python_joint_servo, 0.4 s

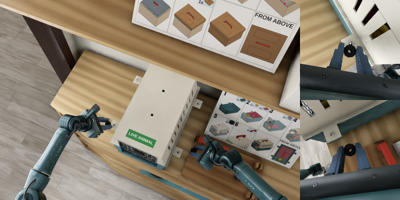R joints 101 14 -115 77 -54 36 -30, 545 75 1016, 14 60 -79, 97 -23 -1, 23. L joints 61 81 -61 83 -66 62 -49, 508 464 1029, 47 -42 -78, -67 -74 0, 25. Torso joints 445. Base. Camera 179 124 2248, 38 16 -91, 39 -92 0
right.servo_j([1.770, 0.237, -2.013, 1.352, -0.935, 0.625, -0.529])
right.gripper.move(0.023)
left.servo_j([1.058, 1.418, -1.064, 1.441, -1.152, 1.074, -0.856])
left.gripper.move(0.025)
torso.move(0.445)
base.move(0.000, 0.000, 0.000)

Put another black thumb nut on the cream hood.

right.servo_j([1.870, 0.192, -2.022, 1.459, -0.955, 0.594, -0.388])
right.gripper.move(0.016)
left.gripper.move(0.016)
